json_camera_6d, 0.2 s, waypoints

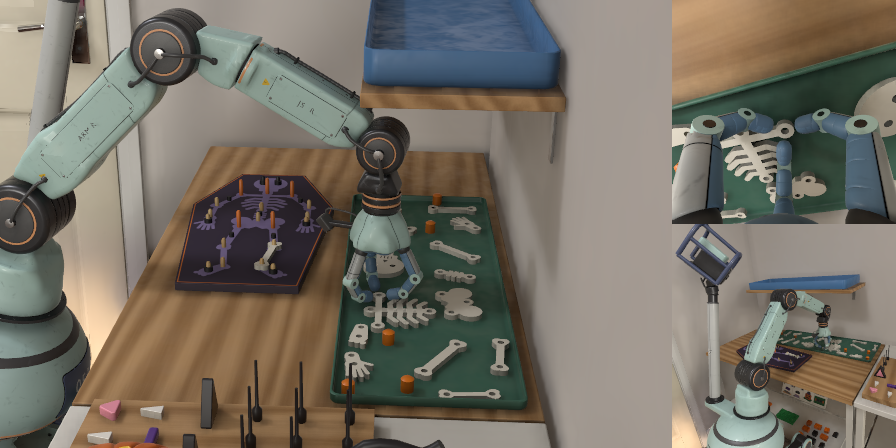R 66 114 1640, -2 92 39, 75 -25 61, 28, tips 0 -22 133, 19 11 132, -19 11 133. Base. Camera 745, 1 -92 -38
{"arm": {"position": [0.066, 0.114, 1.640], "rotation": [-0.662, -0.305, 0.685, 0.749, -0.249, 0.613], "gripper": 0.028, "thumb": [0.000, -0.022, 0.133], "index": [0.019, 0.011, 0.132], "middle": [-0.019, 0.011, 0.133]}, "base": [0.000, 0.000, 0.000]}

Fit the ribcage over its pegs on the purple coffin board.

{"arm": {"position": [0.066, 0.122, 1.643], "rotation": [-0.662, -0.303, 0.686, 0.749, -0.250, 0.613], "gripper": 0.028, "thumb": [0.000, -0.022, 0.133], "index": [0.019, 0.011, 0.132], "middle": [-0.019, 0.011, 0.133]}, "base": [0.000, 0.000, 0.000]}
